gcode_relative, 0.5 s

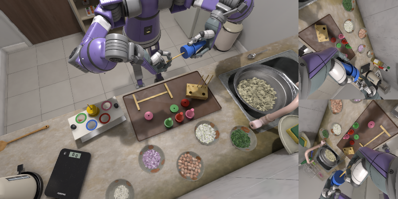R 467 -48 396, -12 99 -6, 18 -3 -98, 0, tips 18 38 106, 19 52 108, 6 45 63, -10 43 56. L 455 38 401, 15 -98 -11, -32 -15 94, 32, tips 15 -23 124, 24 -69 125, 6 -70 125, -10 -43 55. Base. Camera 814 -256 855, -42 13 -90, 34 94 -2

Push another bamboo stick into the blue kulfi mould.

T2 G91 G1 X4.6 Y-27.0 Z-0.3 A0.1 B0.1 C0.0 S16.6
